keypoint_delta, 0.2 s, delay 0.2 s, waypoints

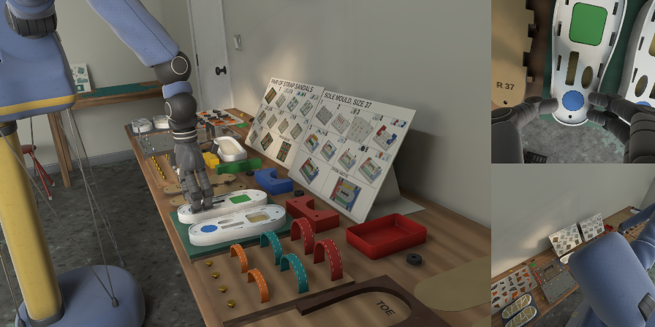R -174 444 1020, 0 100 -1, 44 -1 -90, 45, tips 0 -35 160, 15 33 163, -15 33 163. Base. Camera 474, -3 32 95, 100 9 0

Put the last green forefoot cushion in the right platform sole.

R501473510491500518510500481t500489512i500510511m500510511 B500500500
